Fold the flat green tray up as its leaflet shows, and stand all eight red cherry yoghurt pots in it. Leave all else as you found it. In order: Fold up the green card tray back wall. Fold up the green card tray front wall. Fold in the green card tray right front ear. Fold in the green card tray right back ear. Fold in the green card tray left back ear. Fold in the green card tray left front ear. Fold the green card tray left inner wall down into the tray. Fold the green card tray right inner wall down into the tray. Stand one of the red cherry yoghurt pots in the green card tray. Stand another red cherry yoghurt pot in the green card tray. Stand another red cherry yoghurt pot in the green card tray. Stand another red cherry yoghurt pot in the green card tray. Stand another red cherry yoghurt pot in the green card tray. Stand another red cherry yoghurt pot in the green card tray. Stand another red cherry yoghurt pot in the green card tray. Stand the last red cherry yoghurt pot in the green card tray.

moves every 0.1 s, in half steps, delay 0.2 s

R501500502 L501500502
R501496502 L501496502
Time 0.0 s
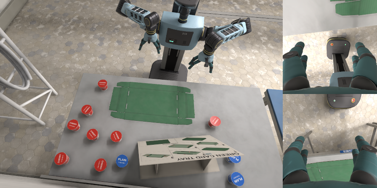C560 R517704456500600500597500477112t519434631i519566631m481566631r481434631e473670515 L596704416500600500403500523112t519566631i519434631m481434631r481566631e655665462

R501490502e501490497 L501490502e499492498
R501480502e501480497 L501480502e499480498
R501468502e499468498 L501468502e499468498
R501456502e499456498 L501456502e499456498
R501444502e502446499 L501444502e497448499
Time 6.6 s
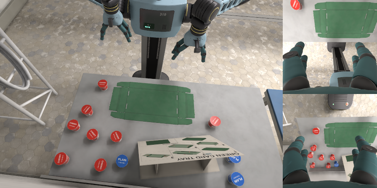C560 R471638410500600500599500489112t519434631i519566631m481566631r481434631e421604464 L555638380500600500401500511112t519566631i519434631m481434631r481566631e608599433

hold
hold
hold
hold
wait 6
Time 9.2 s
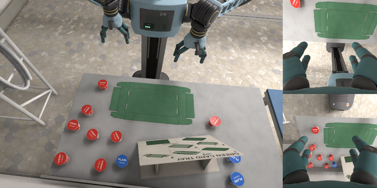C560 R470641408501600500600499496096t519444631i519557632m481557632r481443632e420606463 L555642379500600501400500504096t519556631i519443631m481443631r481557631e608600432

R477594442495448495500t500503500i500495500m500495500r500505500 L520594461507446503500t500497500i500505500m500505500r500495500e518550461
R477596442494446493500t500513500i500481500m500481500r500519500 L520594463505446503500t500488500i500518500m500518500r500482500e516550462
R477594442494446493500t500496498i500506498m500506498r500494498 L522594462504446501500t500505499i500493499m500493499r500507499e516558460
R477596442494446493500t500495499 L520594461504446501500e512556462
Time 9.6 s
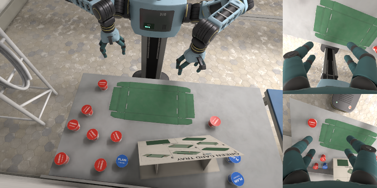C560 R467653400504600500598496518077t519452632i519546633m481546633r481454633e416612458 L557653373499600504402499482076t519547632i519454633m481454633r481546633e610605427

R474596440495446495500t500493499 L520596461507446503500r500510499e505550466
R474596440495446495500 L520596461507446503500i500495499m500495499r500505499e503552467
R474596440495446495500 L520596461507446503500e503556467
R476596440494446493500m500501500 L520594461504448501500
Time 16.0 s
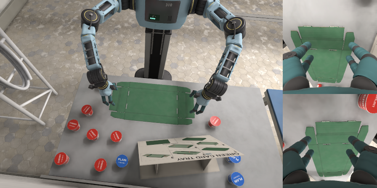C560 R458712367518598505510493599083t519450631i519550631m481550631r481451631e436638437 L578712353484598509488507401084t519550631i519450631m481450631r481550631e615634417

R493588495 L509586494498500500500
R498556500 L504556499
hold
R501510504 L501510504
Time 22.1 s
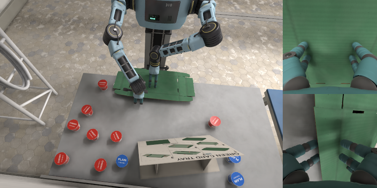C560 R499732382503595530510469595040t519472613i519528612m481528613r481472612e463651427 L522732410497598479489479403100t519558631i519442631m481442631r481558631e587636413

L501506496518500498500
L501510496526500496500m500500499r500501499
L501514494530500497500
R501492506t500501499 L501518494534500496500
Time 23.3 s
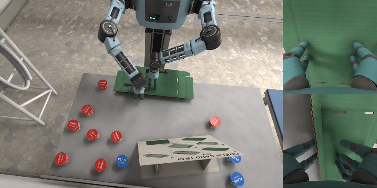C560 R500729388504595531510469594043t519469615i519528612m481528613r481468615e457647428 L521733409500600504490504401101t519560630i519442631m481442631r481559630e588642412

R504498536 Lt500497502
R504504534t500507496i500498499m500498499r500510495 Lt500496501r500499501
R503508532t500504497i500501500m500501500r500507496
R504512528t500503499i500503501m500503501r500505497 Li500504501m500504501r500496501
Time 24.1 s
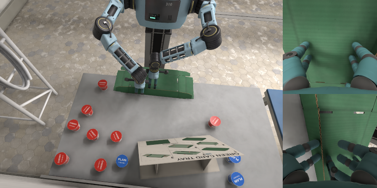C560 R501729397504595530510470595035t519472612i519523610m481523611r481471613e451643430 L521733409500600503490503401094t519558631i519448632m481447633r481557631e588642412

R501512512t500500501 Lt500498501i500496499m500496499r500497501
Ri500503501m500502501 Lt500499501i500495499m500495499r500498501
Ri500503501 Li500495499m500495499r500498501
Lr500498500
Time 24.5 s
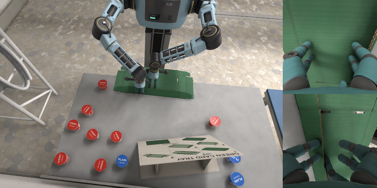C560 R501730398504595530511470595037t519472612i519525611m481526611r481471613e450644430 L521733409500600503490503401092t519558631i519449633m481449632r481557631e588642412

Lt500498500i500497499m500497499
R499506506 Lt500499501r500499501
R498492500502500502500r500501499 Li500498500m500498500
R494476493502502502500m500501500
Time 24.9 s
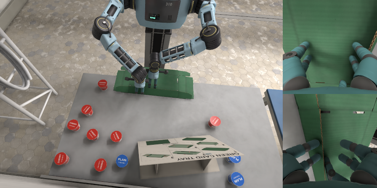C560 R501730398504596529511470595039t519472613i519528612m481527612r481471613e450644430 L521733409500600503490503401097t519559630i519445632m481445632r481558630e588642412

R485458481498502500500 L504516501t500498501i500499500
R480446474494502501500t500502499i500498499m500499499r500501499 L506508499514502499500
R483456489486502501500 L518496496504502499500
R491470514476502503500 L531486491494504501500
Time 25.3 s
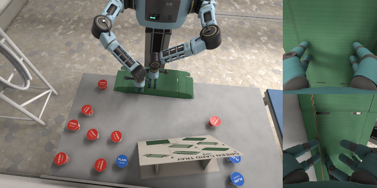C560 R500727397503596529511471595040t519471613i519528612m481527612r481471613e450642430 L521733409500600503490503401100t519560631i519443632m481443632r481559631e588642412

R502484543466500506500t500499500i500502501m500502501 L541484472492504500500
R511490567459500507500m500502501r500499500 L542486458494502501500
R522498589456500506500 L531500458t500501500i500499500m500499500r500501500
R530510604458500505500r500499501e485456516 L517514467
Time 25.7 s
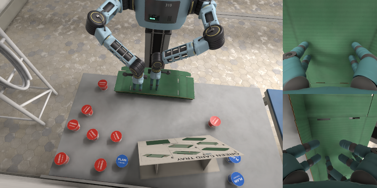C560 R498721398502599516513484598038t519472612i519527612m481527612r481472612e444636433 L525732406500600500487500401098t519557631i519443632m481443632r481557632e592640412

R539520618464498502500e507470503 L506522482498500500500
R545528627470498503500e526482490 L502522491496500501500
R549532633472500502500 Le491504498
R548538631472500502500 L502512502
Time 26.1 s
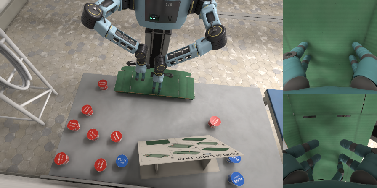C560 R502723413498600493512507599040t519472613i519528612m481528612r481471613e440629436 L528733401500600500487500401100t519558631i519442632m481442632r481558632e594641412

R545546617468500503500
R539556600464500504500 Lm500501499r500501499
R531562575458500503500
R526564550457500502500
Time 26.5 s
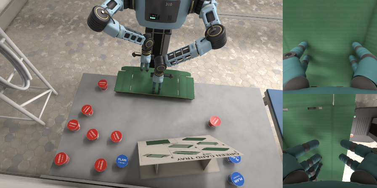C560 R509729432496597477511523597040t519472613i519528612m481528612r481471613e449630431 L528733401499600499487499401100t519558631i519442631m481442631r481558632e594641412

R516550517467500499500 Lt500499499
R508534490479500499500 Li500501500
R501518467490500500500e512504499 L500514502m500501501
R497506460 L500518502i500501500
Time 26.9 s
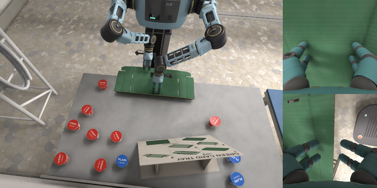C560 R512737439494591459511541590040t519472613i519528612m481528612r481471613e464644427 L528734401500600499487499401100t519558631i519442631m481442630r481558631e594641412

R496488466 L500520502
R497474478 L502524502t500500501m500501501
R497464488502500500500
R498458490504500499500
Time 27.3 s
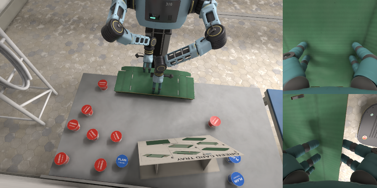C560 R512739434494589455511545588040t519472613i519528612m481528612r481471613e465643426 L528734401499600499487499401100t519558630i519441630m481441631r481558631e594641412

R497460486508500498500i500499499 Li500502501
R498460480514500499500m500498498 Lm500501501
R497464476518500498500i500497498 Li500502502
R496466472520500498500i500496497m500496497 Lr500501501
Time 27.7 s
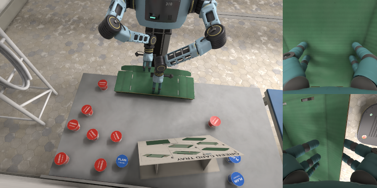C560 R512733432495590457511543589043t519472613i519531615m481531615r481471613e462639427 L528734401499600499488499401100t519558631i519441630m481442631r481558631e594641412

R497470468518500498500
R496474466518500496500i500495496m500495496e467460516
R495480462516500496500 Lm500501501
R495486460514500497500i500495496 Lr500501500
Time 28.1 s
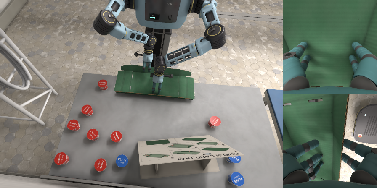C560 R512729429495594465511535593043t519472613i519531614m481531615r481471613e456633429 L528734401500600499488499401100t519558631i519442631m481442631r481558631e594641412

R495492460512500497500i500495496m500495496 Li500502501
R495498460510500498500i500495496m500495495
R495502462i500495496 Lm500501501
R496506464i500496496m500495496
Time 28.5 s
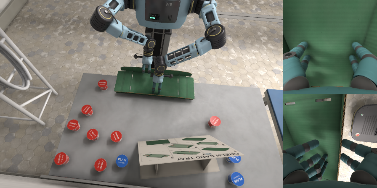C560 R511728424496596471512529595042t519472613i519529613m481530614r481471613e453630430 L528733401499600500488500401100t519558631i519442631m481442631r481558631e594641412

R497510468m500496496 Li500502501
R495512470
R496514472m500497497
R497514476i500498499m500498498
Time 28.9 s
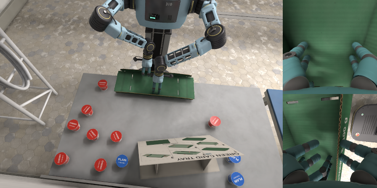C560 R511729420497596474512526596039t519472613i519527611m481527611r481471613e451630431 L528733401499600500488500401100t519558631i519442631m481442632r481558631e594641412

R498512480i500499500 Li500502501m500501500
Rm500499499 Lr500500499
Ri500500501
R498504492i500501501m500499500
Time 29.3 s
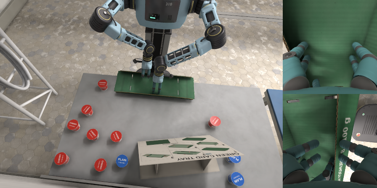C560 R510731417497597474512526596038t519472613i519526610m481527611r481471613e451631431 L528733401499600500488500401100t519558631i519442631m481442631r481559631e594641412

Rm500499500
Rm500500501 Lt499499501
R499502494i500501502
R504490501500500502500i500502502m500500501 Lr500499501
R506474509500498502500m500500501 L502524502
R503456522504498501500e494466510 L502518502
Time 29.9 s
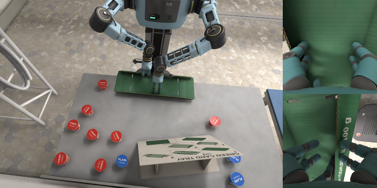C560 R510731417497597474512526596039t519472613i519527611m481527611r481471613e451631431 L528734401500600500488500401100t518559631i519442631m481442631r481558630e594641412

R492444528506498499500t500492506i500510508m500509507r500492507e480456519 L502512502t500499501
R470450529510500500500t500485516i500520520m500519520r500484518 L502510502
R445462529512500499500t500482517i500520519m500519519 Lt500499500
R416476529516500498500i500512513m500513514e402490557
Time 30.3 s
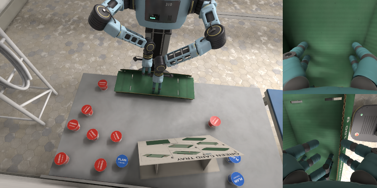C560 R511726419497597475511525596042t519471613i519529613m481529613r481471613e450627432 L528733401500600499488499401100t518558631i519442631m481442631r481558631e594641412

R394480530518500498500i500504504m500506506r500493504e371518581
R380480533520500498500i500499499m500502503e350548608
R373482535522500499500m500499499e353562628 Li500503500
R369482536522500499500m500498497e371564644
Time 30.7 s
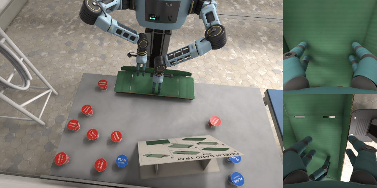C560 R500720424498598482511518598081t519452631i519550633m481550633r481455630e437624439 L528733401500600499488499401100t518558631i519441631m481441631r481558631e594641412

R373488535522500499500m500498497e397554644
R394508530518500500500e429552619 Li500503501r500501500
R419532522515500501500e457546582 Li500503501
R449552512e479546542 Lt500499500
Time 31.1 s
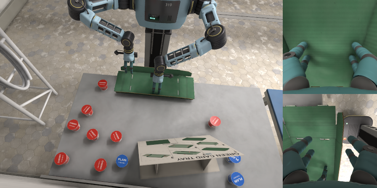C560 R483718428500600492511508599080t519452631i519548631m481549633r481452631e415633460 L528733401500600499488499401100t519558631i519442631m481442631r481558631e594641412

R471560500 Li500503501
R482546473
R483526444
R494510417
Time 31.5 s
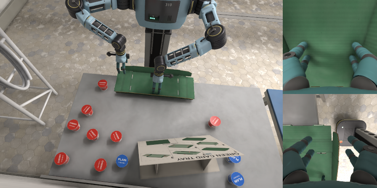C560 R470723431500600500511500599080t519452631i519548631m481548631r481452631e410641470 L528734401499600499488499401100t519558631i519442631m481442631r481558631e594641412

R511502405
R537500410m500499500
R562500420
R579500443m500498500e557500415
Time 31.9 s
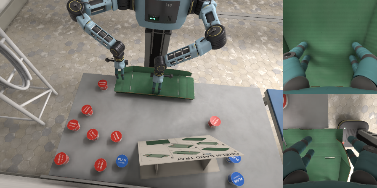C560 R468727421500600500511500599080t519452631i519548631m481550631r481452631e413641464 L528734401499600499488499401100t519558631i519442631m481442631r481558631e594641412

R589500467m500498500e557498426 Li500504502r500499500
R591498494m500498500
R585500513m500498500
R573500531
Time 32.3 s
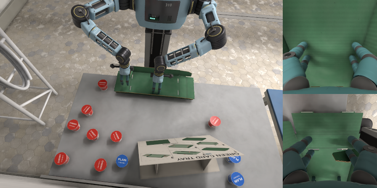C560 R478727411499600501511499599080t519452631i519548631m481549631r481452631e421641451 L528734401499600499488499401100t519558631i519441631m481442631r481558631e594641412

R558500538
R540498532
R523496521
R505478503 Lm500502500
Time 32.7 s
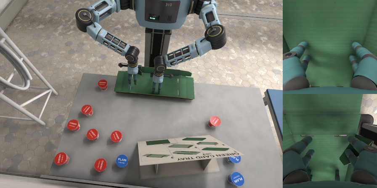C560 R490727414499600500511500599080t519452631i519548631m481547631r481452631e427642444 L528733401500600500488500401100t519558631i519442631m481442631r481558631e594641412

R489458488m500501500 Lt500500501
R471438474 Lt500500501i500505501r500500499
R457432465m500502500 Lt500499500
R449448458 Lt500500499
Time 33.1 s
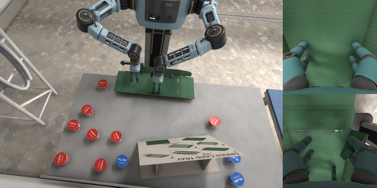C560 R492724415500600500511500599080t519452631i519548631m481546631r481452631e427641444 L528733401500600500488500401100t519558631i519442631m481442631r481558631e594641412

R444470451 L502510502m500501501r500500501
R433488439e487492515 Li500504501r500500501
R422498427 L502508502496500501500
R410502420 Lt500499501
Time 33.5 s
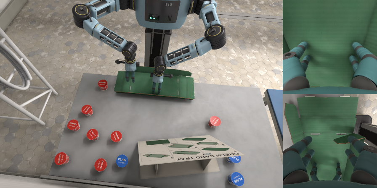C560 R486716410500600500511500599080t519452631i519548631m481548631r481452631e424638448 L528734401500600500488500401100t519558631i519442631m481442631r481558630e594641412

R410506418
R423524433
R444544453 L502510502
R468560475
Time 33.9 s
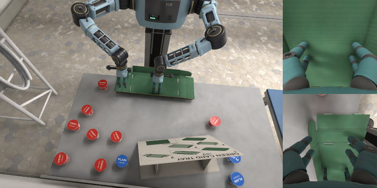C560 R472716397500600500511500599080t519452631i519548631m481548631r481452631e422637450 L528733401500600500488500401100t519558631i519442631m481442631r481558631e594641412

R484562493 Lm500501500
R494546526
R499528560
R513510583 Lm500500501
